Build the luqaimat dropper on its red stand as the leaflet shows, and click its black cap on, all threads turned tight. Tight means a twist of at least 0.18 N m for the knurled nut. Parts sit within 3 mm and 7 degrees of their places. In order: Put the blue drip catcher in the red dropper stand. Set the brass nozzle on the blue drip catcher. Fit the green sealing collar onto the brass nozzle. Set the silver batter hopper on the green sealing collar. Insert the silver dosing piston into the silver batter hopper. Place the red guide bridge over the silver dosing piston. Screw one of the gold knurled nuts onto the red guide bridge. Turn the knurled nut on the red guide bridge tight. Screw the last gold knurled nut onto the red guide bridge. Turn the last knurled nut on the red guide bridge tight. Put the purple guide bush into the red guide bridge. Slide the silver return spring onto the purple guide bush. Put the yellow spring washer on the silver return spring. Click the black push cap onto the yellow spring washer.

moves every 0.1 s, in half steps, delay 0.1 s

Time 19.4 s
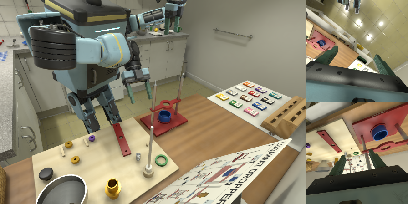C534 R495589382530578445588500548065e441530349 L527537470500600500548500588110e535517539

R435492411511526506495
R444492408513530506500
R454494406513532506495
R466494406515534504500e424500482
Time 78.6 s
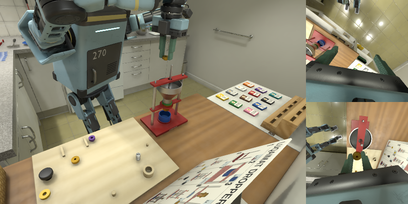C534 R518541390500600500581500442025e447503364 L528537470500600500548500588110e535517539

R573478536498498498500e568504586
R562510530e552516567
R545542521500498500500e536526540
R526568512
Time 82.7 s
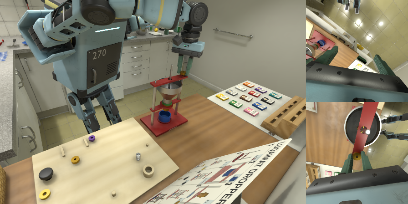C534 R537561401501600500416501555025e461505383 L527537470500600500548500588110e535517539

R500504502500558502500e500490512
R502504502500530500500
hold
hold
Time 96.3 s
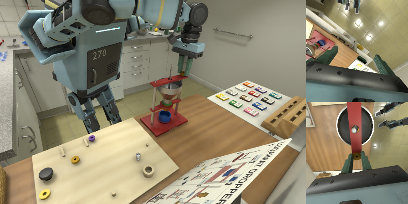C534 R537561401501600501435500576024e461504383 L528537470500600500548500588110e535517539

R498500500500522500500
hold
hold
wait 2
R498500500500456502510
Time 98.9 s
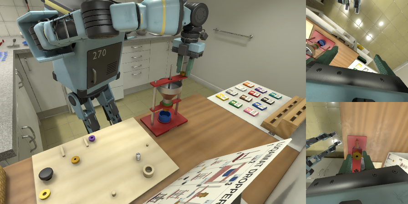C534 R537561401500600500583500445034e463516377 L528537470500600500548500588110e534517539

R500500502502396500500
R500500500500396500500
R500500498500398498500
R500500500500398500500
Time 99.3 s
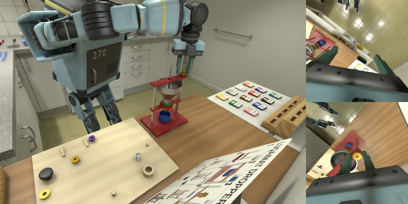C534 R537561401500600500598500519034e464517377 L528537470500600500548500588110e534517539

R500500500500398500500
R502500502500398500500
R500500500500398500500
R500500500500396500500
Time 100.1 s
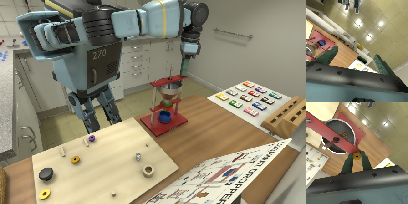C534 R537561401500600501511499599025e464520376 L528537470500600500548500588110e534517539

R500500500500610500500
R500500500500610500494
R500500500500610500500
R500500500500610500500
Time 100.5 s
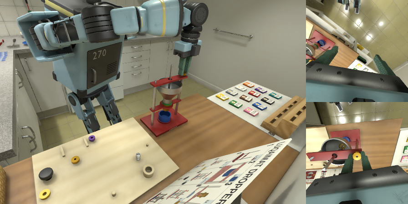C534 R537561401501600501579499562024e464518376 L528537470500600500548500588110e535517539

R500500500500610502500
R500500500500610502500
R500500500500610500500e497486504
R500502500500610500500
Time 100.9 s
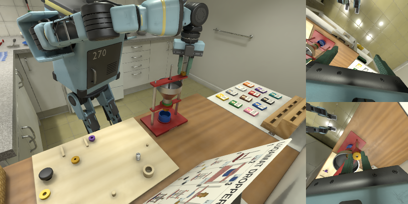C534 R537561401500600500599500483024e464517377 L527537470500600500548500588110e535517539

R500502500500610500500
R500502500500610500500
R500502500500610502500
R500502500500610502500
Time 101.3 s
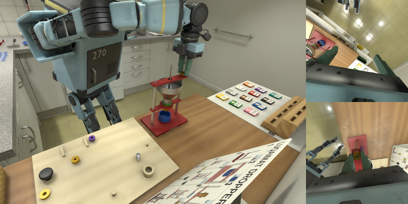C534 R537561401501600500554500416024e463515377 L527537470500600500548500588110e534517539

R498502500500610500500e497484504
R498502500500610500500
R498502500500610500500
R498502500500610502500
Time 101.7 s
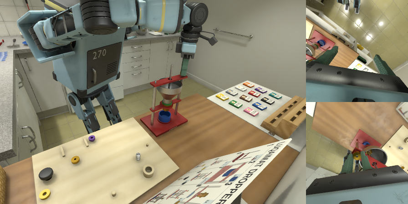C534 R537561401501600500475501403024e462512378 L528537470500600500548500588110e534517539

R498502500500610502500
R498502500500610502500
R498502500500610502500
R498502500500610502500e496484510
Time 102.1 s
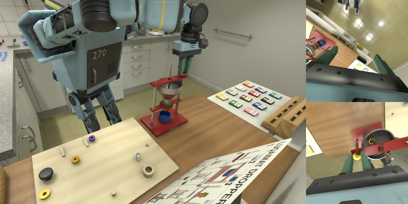C534 R537561401501600500412501453024e462510379 L528537470500600500548500588110e534517539

R498502500500610502500
R498502500500610502500
R498502500500610502500
R498502500500610502500
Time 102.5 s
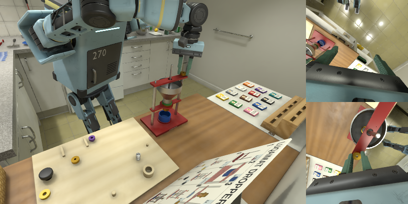C534 R537561401501600500406501534024e462506381 L528537470500600500548500588110e535517539

R498502500500602502500
R498502500500562502500
R498502500500522502500
hold
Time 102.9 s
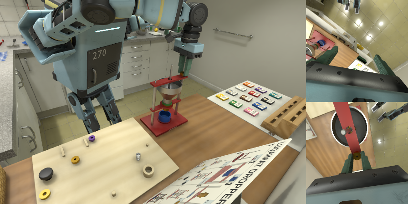C534 R537561401501600500448500585024e461504383 L528537470500600500548500588110e535517539

hold
R500500500500500500500
hold
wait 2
R498500500500452500510
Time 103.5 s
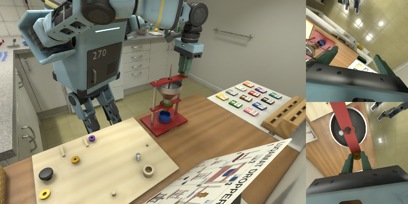C534 R537561401501600500450500587024e461504383 L528537470500600500548500588110e534517539

R498502500500406500500
R498502500500390500500
R500500500500390500500
R502500500500390500500
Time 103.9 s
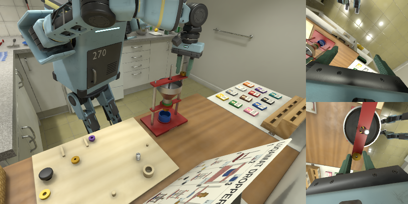C534 R537562401500600500412500548034e462506381 L527537470500600500548500588110e534517539

R502500500500390500500
R500500500502390498500
R500500500502390500500
R500500500500390500500
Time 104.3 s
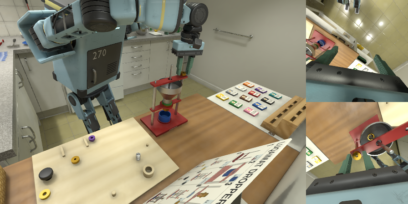C534 R537562401500600501409501458034e462510379 L528537470500600500548500588110e535517539

R500500500500390498500
R500502500500390498500e501504496
R500500500500390500500
R500500500500390500500
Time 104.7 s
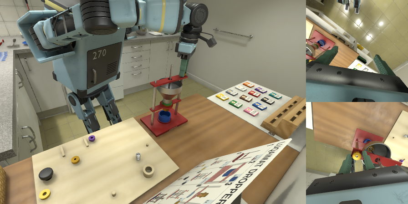C534 R537562401500600500470501405034e462512378 L527537470500600500548500588110e535517539

R500502500500390498500
R500500500500390498500
R500498500500390500500
R500500500500390500500
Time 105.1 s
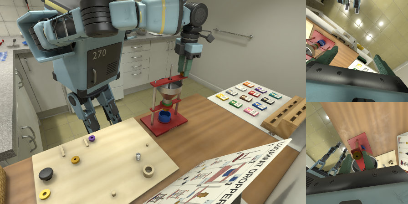C534 R537562401501600500550500414034e463514377 L528537470500600500548500588110e534517539

R502502500500390500500
R502500498500390500500
R500500500500390500500
R500500500500390500500
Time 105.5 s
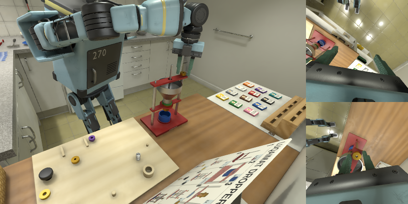C534 R537562401500600500598500479034e464517377 L528537470500600500548500588110e534517539

R500500500500390500500
R500500502500390498500
R500500500500390500500
R500500498500392500500e500500500
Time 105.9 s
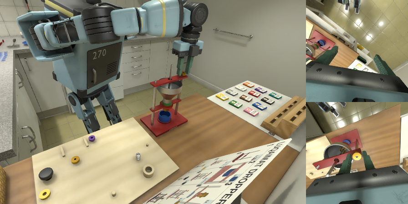C534 R537562401501600500581499558034e464519376 L528537470500600500548500588110e534517539

R500500500500392500500
R500500500500390500500
R500500502500404500480
R500500502500482500500
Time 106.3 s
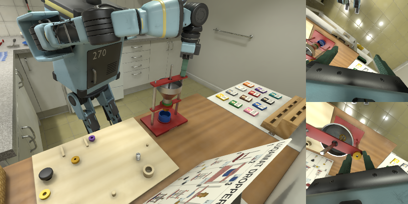C534 R537562401500600500523500597034e464520376 L528537470500600500548500588110e535517539

R500500500500564500500
R500500500500602500500
R500500500500610500500
R500500500500612500500
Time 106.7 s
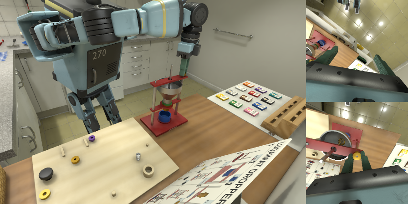C534 R537562401500600500555499583024e464520376 L527537470500600500548500588110e535517539

R500500500500610500500
R500500500500610500500e497486504
R500500500500610500500
R500500500500610500500
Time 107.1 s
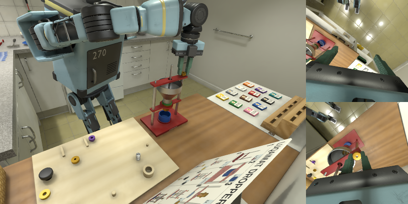C534 R537562401501600500597499525024e464518377 L527537470500600500548500588110e534517539

R500500500500606500500
R500500500500580500500
R500500500500552500500
R500500500500540500500
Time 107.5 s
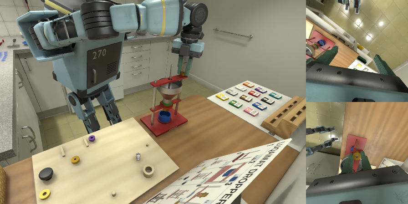C534 R537562401501600500587499450024e463516377 L528537470500600500548500588110e534517539

R500500500500536500500
R500500500502536500500
R500500500502540500500
R500500500500566502500
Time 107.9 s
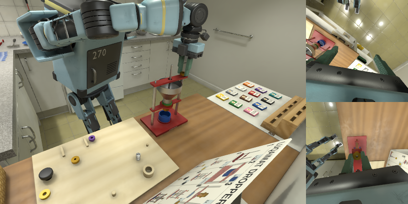C534 R537562401501600500569500427024e463516377 L527537470500600500548500588110e534517539

R500500500500594502500e499488506
R500500500500608500500
R500500500500610500500
R500500500500610500500
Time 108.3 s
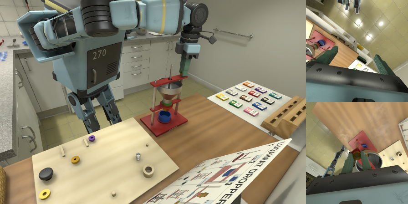C534 R537562401500600500506500400024e463514378 L528537470500600500548500588110e535517539

R500500500500610500500
R498500500500610500500e497482506
R498502500500610500500
R498502500500610502500
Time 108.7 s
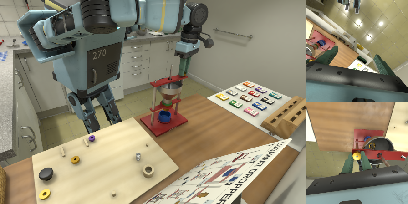C534 R537562401501600500438501421024e462511379 L528537470500600500548500588110e534517539

R498502500500610502500
R498502500500610502500
R498502500500606502500
R498502500500588502500
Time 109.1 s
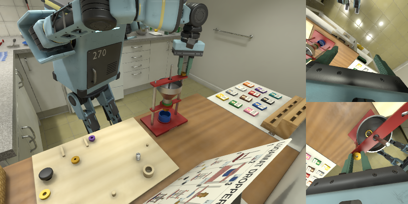C534 R537562401501600500400501502024e462509380 L528537470500600500548500588110e534517539

R498502500500566502500
R498502500500542502500
R500500500500486500500
hold
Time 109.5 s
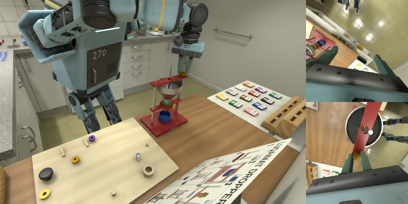C534 R537562401501600500409500541024e462507381 L528537470500600500548500588110e534517539

hold
hold
hold
R500500500500508500500
R500500500500516500500
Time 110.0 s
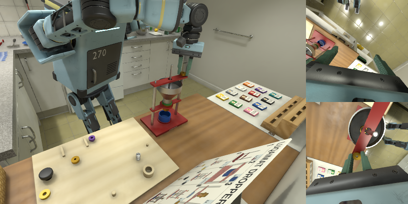C534 R537562401501600500405501532024e462508381 L528537470500600500548500588110e534517539

R500500500500520500500
R500500500500520500500
R500500500500514500500
hold
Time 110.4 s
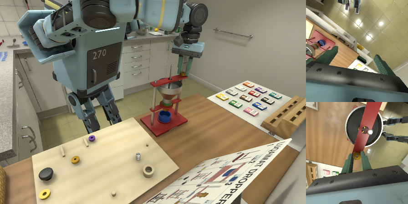C534 R537562401501600500410501543024e462507381 L528537470500600500548500588110e534517539

hold
R500500500500504500521
hold
hold
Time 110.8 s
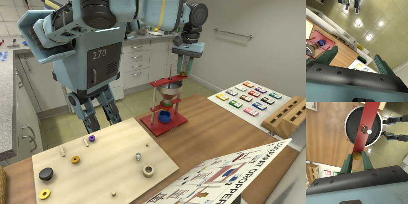C534 R537562401501600500410501544036e462507381 L528537470500600500548500588110e534517539

R500500500500500500500
R500496500
R498472500500494500500
R494448499500488500500
